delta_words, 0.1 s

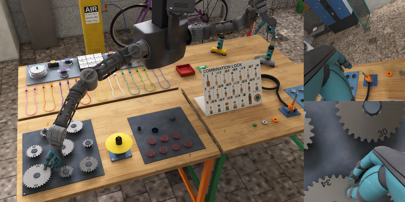R -527 1269 928, -54 57 -61, 38 82 43, 2, tips 15 40 124, 23 58 125, 6 55 126, -10 40 66. L 672 816 1544, 0 100 -1, -75 1 67, 72, tips 15 12 123, 15 -106 124, 6 -44 74, -10 -40 66. Base. Camera 1303, 1 65 76, 100 -2 0

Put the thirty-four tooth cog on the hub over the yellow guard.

R up 2 tipnear 1 tipleft 1 close 1t503521490i498489496m499486492r500500498 L right 0 close 1t500500500i500500500m500500500r500500500 B500500500
